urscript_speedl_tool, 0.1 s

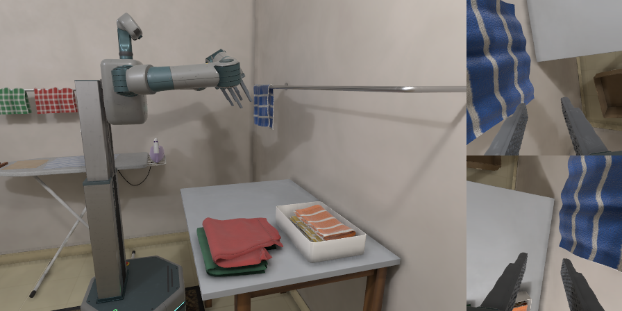R 64 92 1524, 50 86 12, 83 -52 20, 51. L 18 93 1712, 50 85 13, -83 52 -20, 51. Base. Camera 1392, 0 24 97, 100 0 0

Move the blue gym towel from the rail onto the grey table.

speedl(in_tool([0.027, 0.137, -0.160, 0.14, 0.00, -0.01]), a=5) # right
rq_move(154) # right
speedl(in_tool([-0.040, -0.142, -0.160, -0.16, -0.02, 0.02]), a=5) # left
rq_move(154) # left
set_base([0.000, 0.000, 0.00])
